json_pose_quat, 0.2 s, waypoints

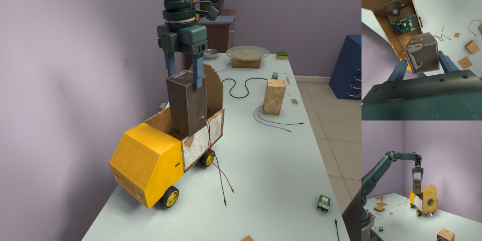R 418 -376 367, 0 1 -100, -28 96 1, 78. Camera 634 40 576, -35 -74 -58, -88 47 -8
{"arm": {"position": [0.418, -0.376, 0.367], "rotation": [0.001, 0.140, -0.990, -0.004], "gripper": 0.078}}

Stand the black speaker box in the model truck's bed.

{"arm": {"position": [0.438, -0.394, 0.365], "rotation": [-0.001, 0.289, -0.957, 0.000], "gripper": 0.068}}
